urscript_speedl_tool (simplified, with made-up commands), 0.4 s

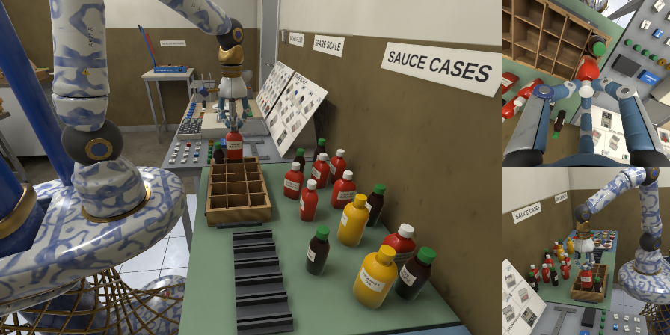R -56 270 696, 0 100 0, -2 0 100, 18, tips 0 -17 146, 14 8 147, -15 9 146. Base. Camera 465, 0 53 85, 100 0 0

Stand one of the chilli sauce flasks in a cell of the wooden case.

speedl(in_tool([-0.001, 0.001, 0.080, 0.01, 0.00, -0.01]), a=5)
rq_move(249)
set_thumb([0.000, 0.000, 0.000])
set_index([0.000, 0.000, 0.000])
set_middle([0.000, 0.000, 0.000])
set_base([0.000, 0.000, 0.000])
